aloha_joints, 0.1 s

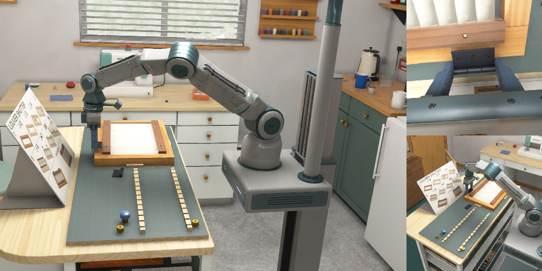R joints -12 51 -43 77 36 66 -34, 654 -136 78, 0 0 -100, 2 100 0, 59. Torso joints 548. Base. Camera 624 1550 708, -21 -92 -33, -98 20 6
[-0.206, 0.887, -0.755, 1.348, 0.620, 1.145, -0.596, 0.54, 0.548, 0.000, 0.000, 0.000]

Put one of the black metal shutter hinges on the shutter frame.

[-0.207, 0.892, -0.750, 1.356, 0.623, 1.133, -0.599, 0.45, 0.548, 0.000, 0.000, 0.000]
